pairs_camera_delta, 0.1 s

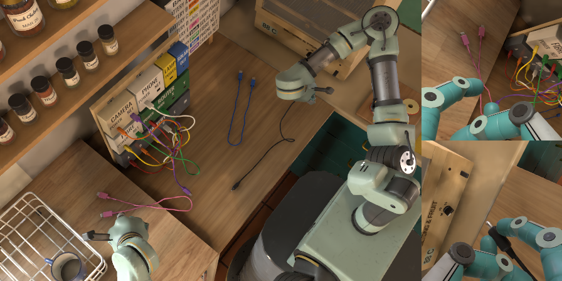R 332 -173 1391, 44 -6 89, -56 76 32, 18, tips 0 28 101, 15 6 146, -7 0 143. L -222 203 1051, -30 -17 94, -32 -91 -27, 28, tips 0 -29 102, 16 -9 146, -16 -10 147. Base. Camera 1333, 2 -45 -89

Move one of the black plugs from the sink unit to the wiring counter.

R: position x=-2 y=+25 z=+68 rotation rx=+0.1 ry=-3.1 rz=-4.6 grip=-15 thumb thumb_x=+0 thumb_y=+0 thumb_z=+0 index index_x=-10 index_y=-3 index_z=-5 middle middle_x=+10 middle_y=+0 middle_z=-5 | L: grip=-1 thumb thumb_x=+0 thumb_y=+0 thumb_z=+0 index index_x=+0 index_y=+0 index_z=+0 middle middle_x=+0 middle_y=+1 middle_z=+0 | base forward=+0 left=+0 turn_left=+0.0
